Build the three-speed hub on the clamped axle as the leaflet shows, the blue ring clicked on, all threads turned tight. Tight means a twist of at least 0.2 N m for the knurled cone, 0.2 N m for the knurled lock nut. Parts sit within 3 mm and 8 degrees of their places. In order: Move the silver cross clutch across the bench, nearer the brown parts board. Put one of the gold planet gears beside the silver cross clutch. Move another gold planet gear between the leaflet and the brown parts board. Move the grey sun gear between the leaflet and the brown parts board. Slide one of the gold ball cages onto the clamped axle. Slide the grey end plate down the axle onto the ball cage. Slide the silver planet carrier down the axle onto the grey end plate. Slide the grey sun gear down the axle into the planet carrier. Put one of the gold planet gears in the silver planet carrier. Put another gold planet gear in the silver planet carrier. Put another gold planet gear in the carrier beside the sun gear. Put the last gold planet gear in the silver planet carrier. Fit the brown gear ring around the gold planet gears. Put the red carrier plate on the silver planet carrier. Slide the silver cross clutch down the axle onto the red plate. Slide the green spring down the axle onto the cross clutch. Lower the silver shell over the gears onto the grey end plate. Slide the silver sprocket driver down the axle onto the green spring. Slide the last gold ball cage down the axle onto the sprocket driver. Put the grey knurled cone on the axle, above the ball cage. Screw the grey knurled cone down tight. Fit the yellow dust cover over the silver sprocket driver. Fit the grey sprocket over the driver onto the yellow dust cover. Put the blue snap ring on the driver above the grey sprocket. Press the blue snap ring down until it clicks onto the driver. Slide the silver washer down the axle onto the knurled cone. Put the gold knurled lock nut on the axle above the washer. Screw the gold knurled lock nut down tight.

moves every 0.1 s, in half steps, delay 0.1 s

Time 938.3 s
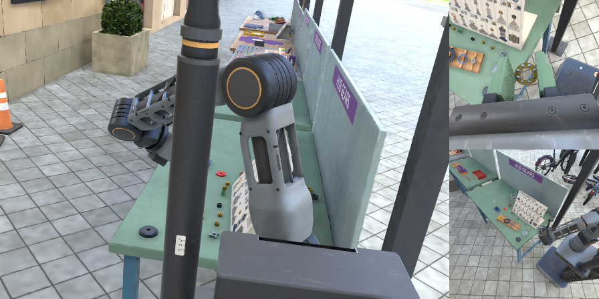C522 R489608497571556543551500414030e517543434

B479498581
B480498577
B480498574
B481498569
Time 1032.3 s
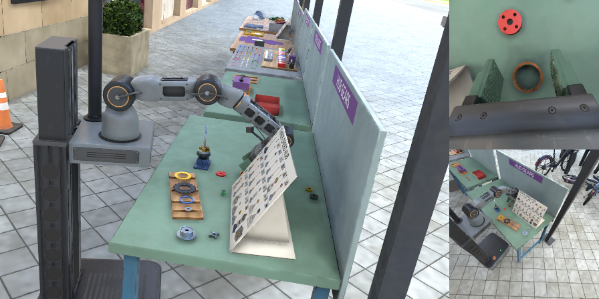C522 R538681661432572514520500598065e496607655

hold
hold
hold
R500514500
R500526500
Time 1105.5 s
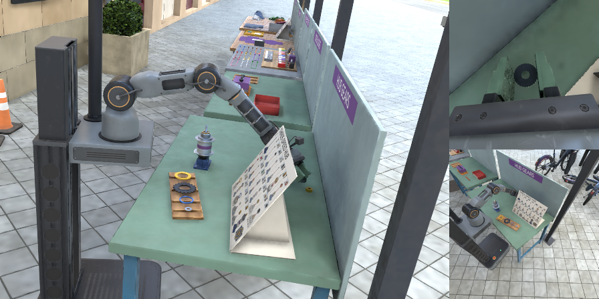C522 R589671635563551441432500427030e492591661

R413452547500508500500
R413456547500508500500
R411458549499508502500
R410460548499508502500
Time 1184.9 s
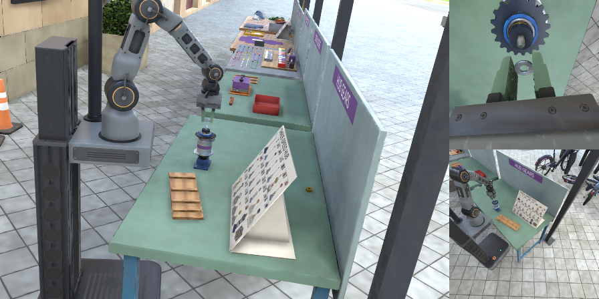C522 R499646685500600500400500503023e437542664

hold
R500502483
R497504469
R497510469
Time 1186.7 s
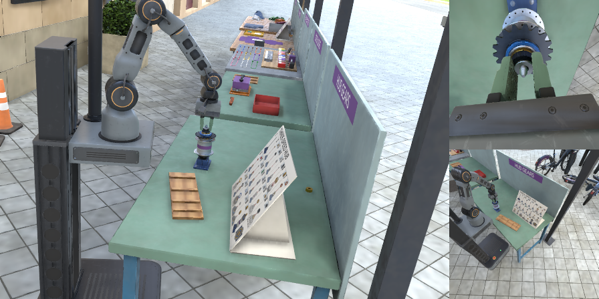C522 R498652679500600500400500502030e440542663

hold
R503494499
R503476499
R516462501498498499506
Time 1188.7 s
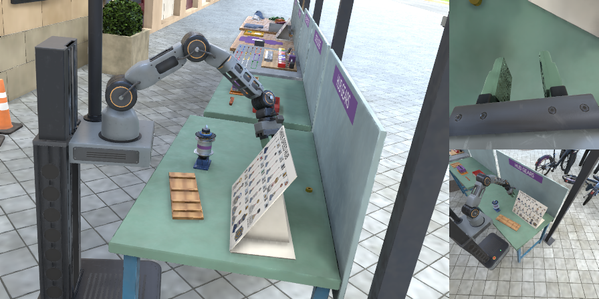C522 R569663658531583455419499442040e484576668

R595540456482472483500
R595542456482474483500
R592542456485474483500
R585544461487476484500
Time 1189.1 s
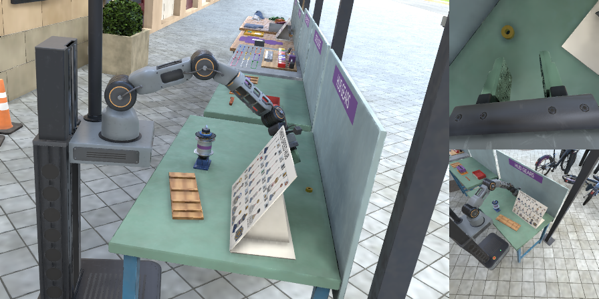C522 R589672649549573452431499428040e493593664

R575542464488480485500
R557538473492486490500
R536532483497492493500
R520522492498496496500
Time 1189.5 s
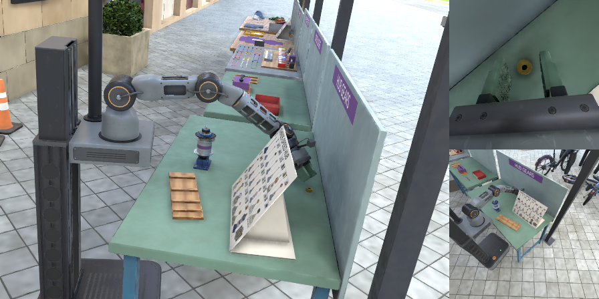C522 R602680643560565454440499420040e497610661

hold
hold
hold
hold
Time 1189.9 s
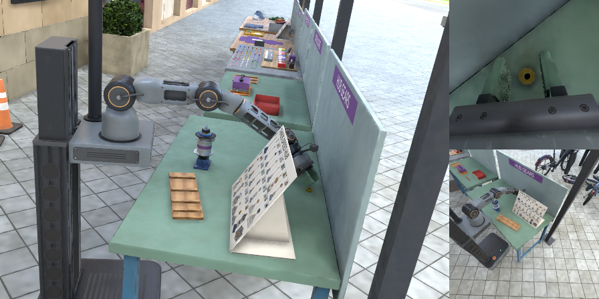C522 R604682642562564454441499419040e497613661

R502512501
R502524501503500499500
R502528501
R503520499
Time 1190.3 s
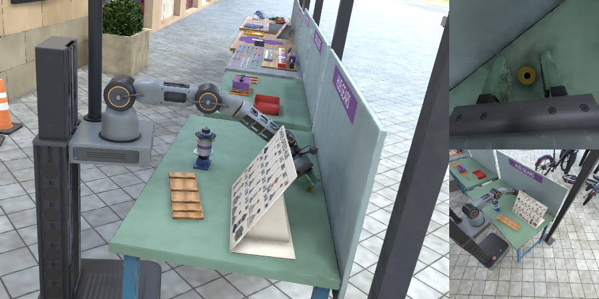C522 R604686642562565455441500419040e497617661

R500512500
hold
R500500500
R500500500500500500460
hold
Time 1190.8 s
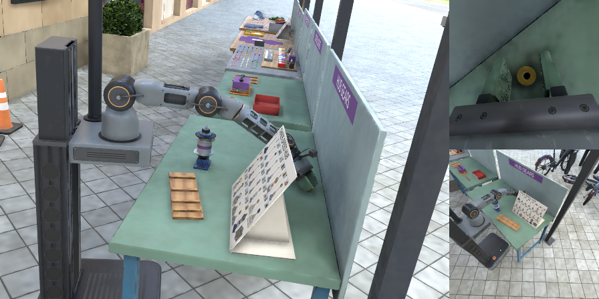C522 R604687642562564455441500419040e497618661

hold
hold
hold
hold
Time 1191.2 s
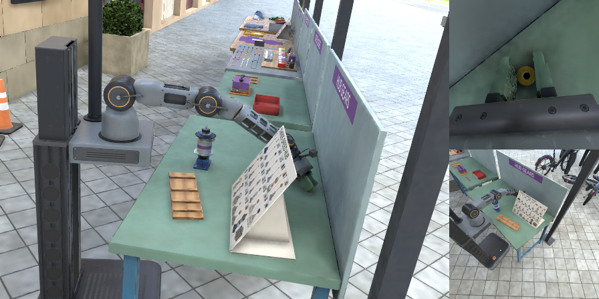C522 R604687642562565455441500419024e497618661

hold
hold
R494486501
R487468505
R471452511500504500500
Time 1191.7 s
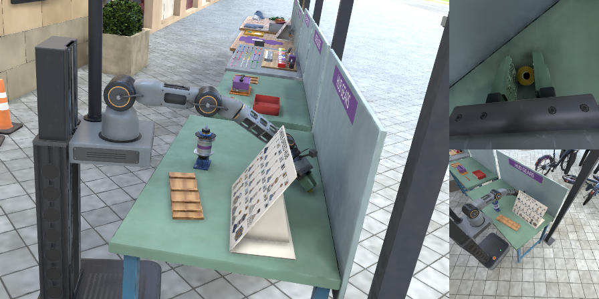C522 R604685643562564455441500419024e497613661

R452448518500506500500
R433444527500508500500
R417442533500510500500
R409444535500512500500
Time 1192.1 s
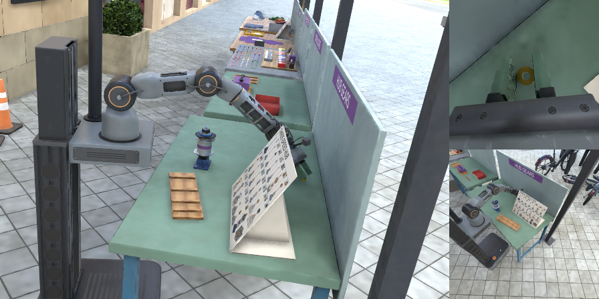C522 R593674647560564453438501422024e492591664

R408448536499512502500
R407452538499512502500
R405454537500514500500
R405456537500514500500
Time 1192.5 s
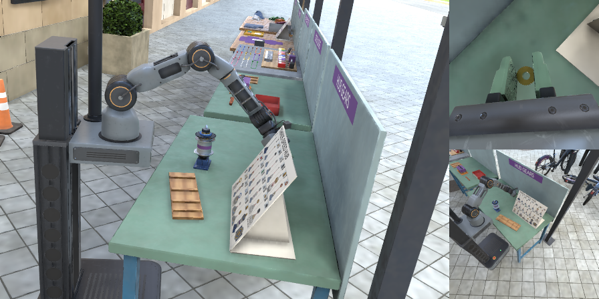C522 R576665653557564448432500426024e485577668

R405456537500514500500
R404458539499514502500
R402458538499514502500
R402460538501514503500
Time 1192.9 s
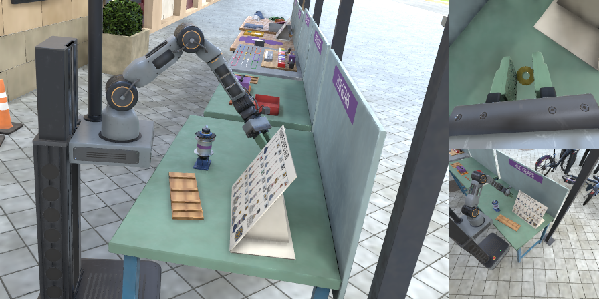C522 R553655662551564443425500434024e470560673

R402460538502514501500
R401462539500514500500
R401462539500514500500
R403464540499514502500
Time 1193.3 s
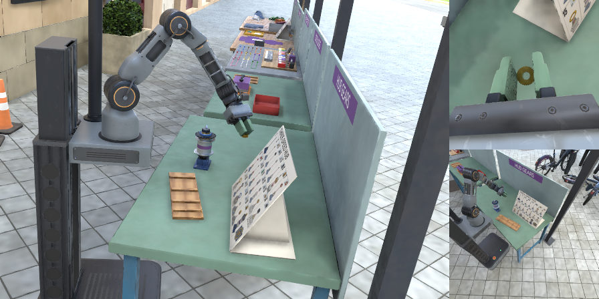C522 R533646670546564438419501441024e456551676

R401468539499512502500
R400472541499512502500
R401478539502512501500
R409488535502510501500
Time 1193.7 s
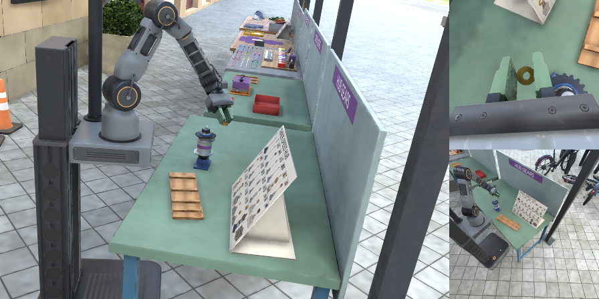C522 R512640678541564435415501448024e443545676

R422500529500508500500
R444510518499506502500
R465516505
R484512499
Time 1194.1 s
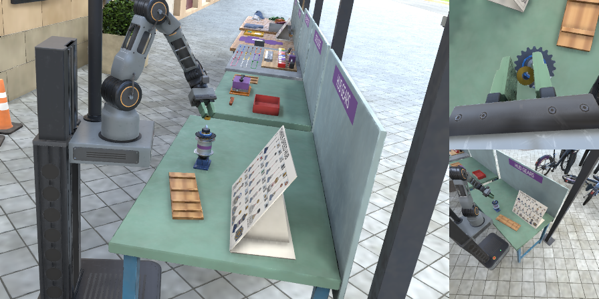C522 R498640682537564433412500452024e439544677

hold
hold
hold
R507502486
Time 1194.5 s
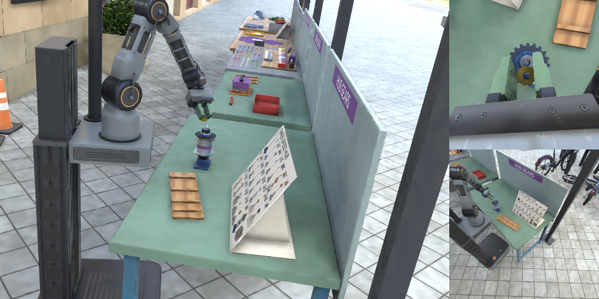C522 R497641682537564433412500452024e439544677

R515504474
R516508472
R512512479500502500500
R505516489
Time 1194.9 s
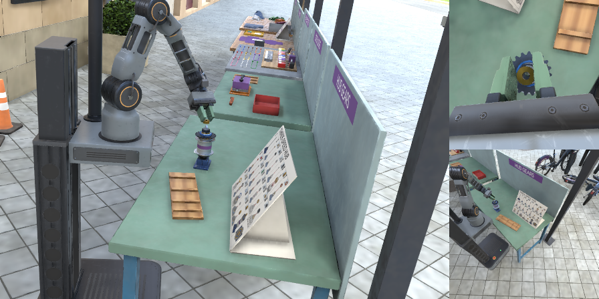C522 R499643677536564433412500453024e441545676

R502518497
R500518500
R500516500
hold
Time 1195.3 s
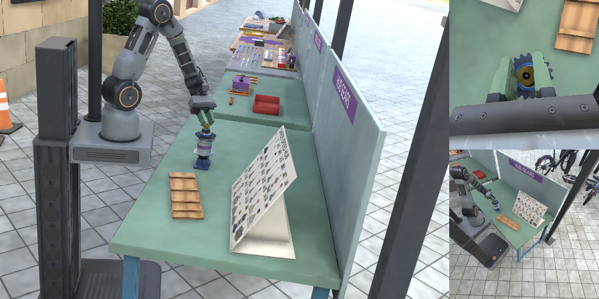C522 R500646677536564432412500453024e443546678

hold
R500504500502500501511
hold
hold
hold
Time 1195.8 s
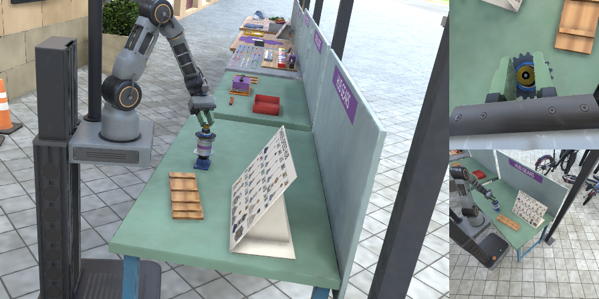C522 R500647677536565433412500453034e443546678

hold
hold
hold
R502496501506498502500
R502492501513498506500
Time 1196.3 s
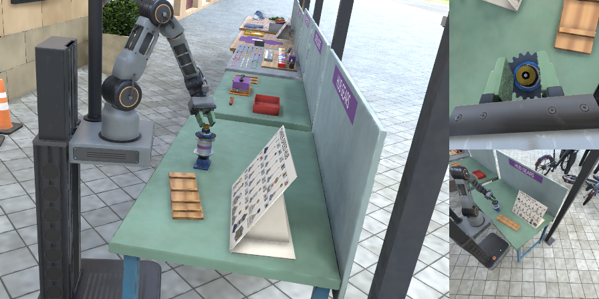C522 R500647677536566434412500452035e443546677

R500494500519500511500
R499498502524500514500
R498500503530500516500
R496502502532500517500
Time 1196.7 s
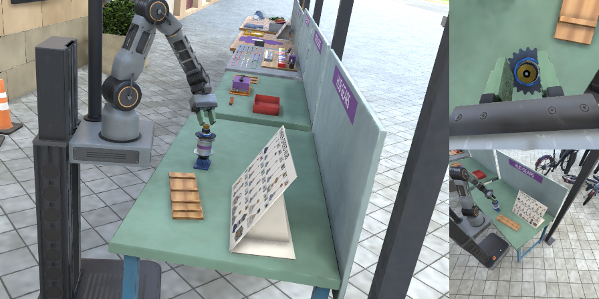C522 R500646677529579446412500452035e439543671

R496502502532502517500
R498502503534500518500
R498502503534500518500
R498502503534500518500
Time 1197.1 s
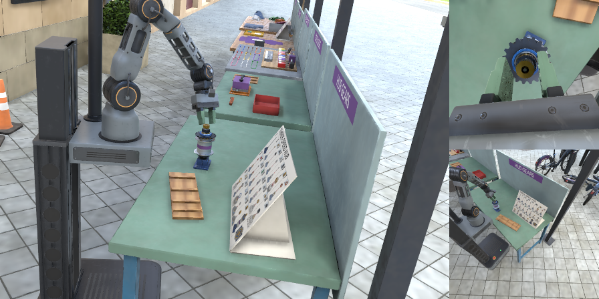C522 R499646678519591464412500452035e436542667

R498502506532500517500
R498502506532500517500
R497502505529500517500
R498502503526500515500
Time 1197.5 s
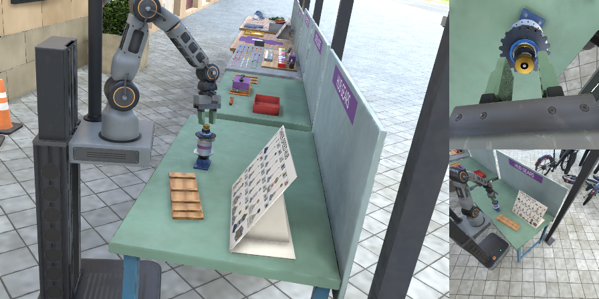C522 R499647679506599488412500453035e435541663

R498502503522500510500
R499500502517500507500
hold
hold
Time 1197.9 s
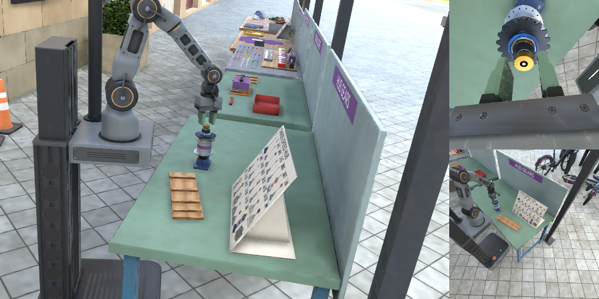C522 R498647679500600500412500453035e436541662

hold
R500508500499500502500
R500516500
R500516500
R498512499
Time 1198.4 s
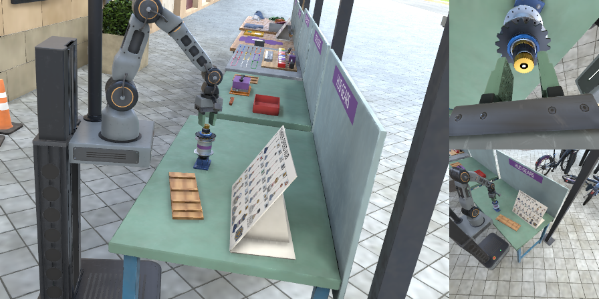C522 R498649679499600500412499453035e438542663

hold
R500502500
hold
R500500500500500500465
